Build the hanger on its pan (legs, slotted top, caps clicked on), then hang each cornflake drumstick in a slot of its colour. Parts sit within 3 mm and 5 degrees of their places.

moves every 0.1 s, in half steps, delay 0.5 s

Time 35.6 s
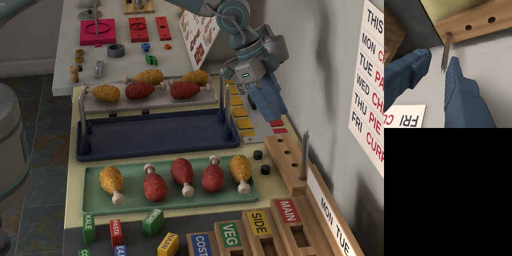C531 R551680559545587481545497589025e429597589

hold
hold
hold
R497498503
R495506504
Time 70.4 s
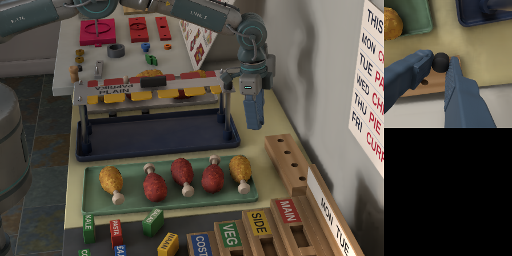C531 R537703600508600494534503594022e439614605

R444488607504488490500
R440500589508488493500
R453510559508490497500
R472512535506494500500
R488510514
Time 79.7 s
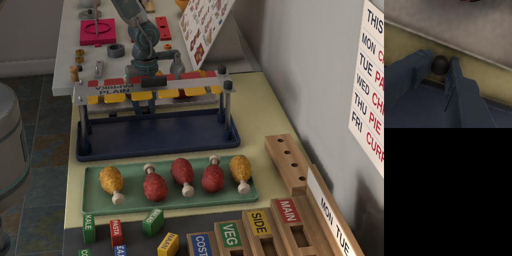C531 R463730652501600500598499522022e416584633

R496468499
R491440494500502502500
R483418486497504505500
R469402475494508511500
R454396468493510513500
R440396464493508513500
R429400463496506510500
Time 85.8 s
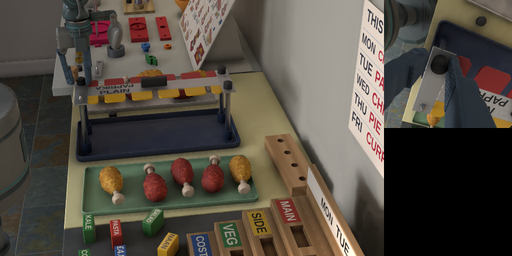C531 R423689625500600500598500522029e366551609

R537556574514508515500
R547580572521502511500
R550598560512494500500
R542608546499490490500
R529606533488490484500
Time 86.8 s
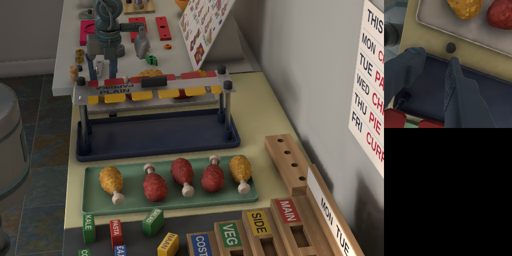C531 R437706646493600507598505519032e390561621

hold
hold
R498506500
R498518498
R498534498
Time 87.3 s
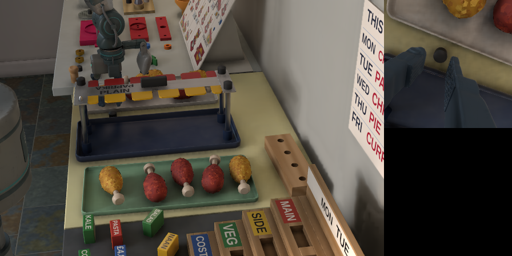C531 R439720649500600500598499522032e401570630

R498544500
R496540499
R496528499500500500468
R495512497
hold
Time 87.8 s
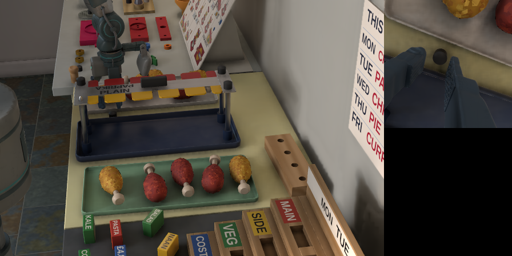C531 R439722649501600500598499522032e402571631

R496498499
hold
R498498500
hold
hold
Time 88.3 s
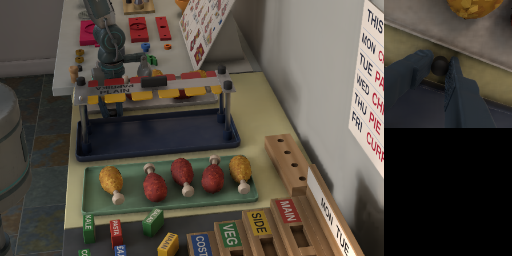C531 R439730649500600500598500522022e408577634

hold
R498482500
R498462498
R497428493500502502500
R497400487499504504500
R494376480497506505500
R493368474496508507500
R493366464496510507500
R491372452497512506500
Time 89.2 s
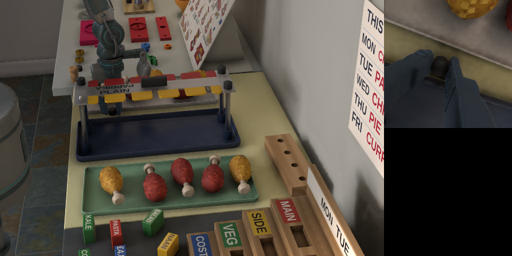C531 R438723648500600500598500521022e403572631

R486394427502510500500
R479420404506506497500
R474454382509502493500
R470482374507498491500
R466504377499490494500
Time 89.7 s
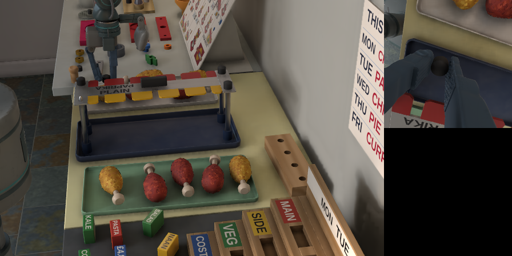C531 R437694642496600499599504515022e385559621

R463516391492484497500
R470522425490484501500
R481524458491490503500
R491516482
hold
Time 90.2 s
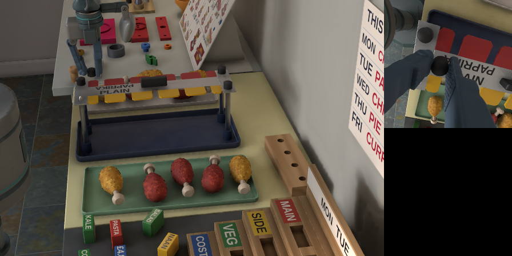C531 R431680615501600506599498513022e364550606

hold
hold
hold
hold
hold
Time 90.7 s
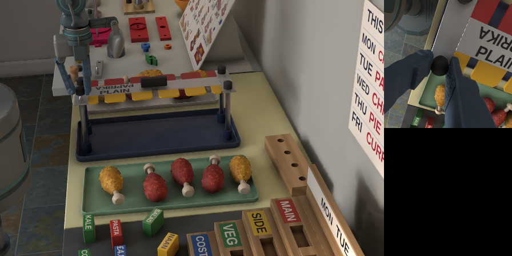C531 R427685602500600500598500522022e363550603

R496500501
hold
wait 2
R500504500
R500514500
R500526500
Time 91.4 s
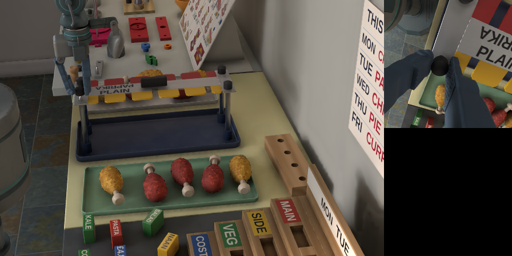C531 R426685602500600500598500522022e363550603

R498532502
R498534502
R496534501
R496536499
hold
R496536499500500498500
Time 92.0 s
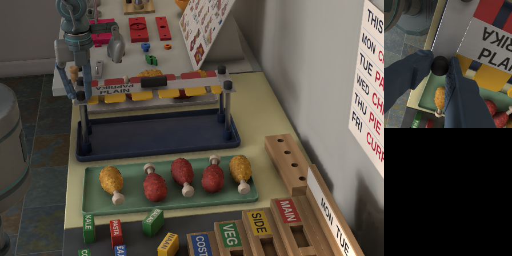C531 R427689602500600500598500522022e367551603

R496536501
hold
hold
R496528499
R496516499
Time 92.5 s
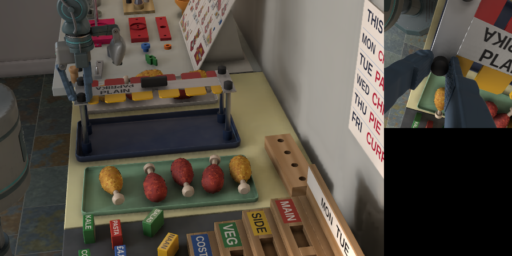C531 R427690602499600500598501522022e369551603

R498504500
R498492502
R496488501
hold
hold
R498492500
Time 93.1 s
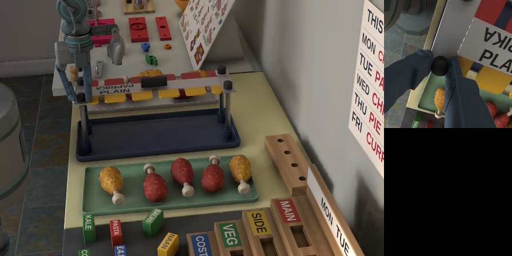C531 R427690602500600500598500522022e368551603

hold
R498490500
R498488502
R498488502
hold
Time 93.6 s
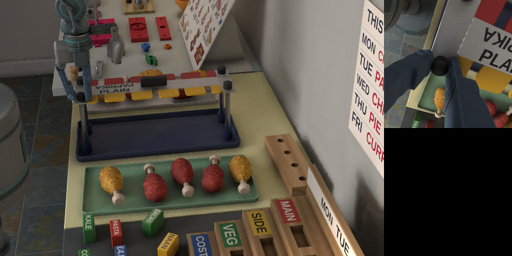C531 R427689602500600500598500522022e367551603

hold
hold
R498500500
R498506500
R498506500
R498500502500500500510
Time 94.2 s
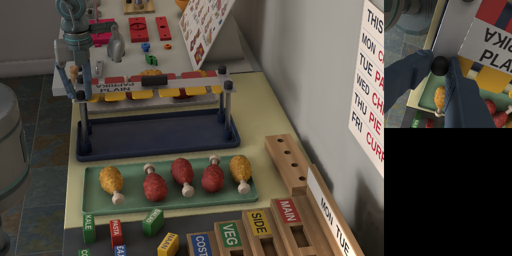C531 R427688602500600500598500522022e366551603

R498494502500500500507
hold
hold
R496500499
hold
hold
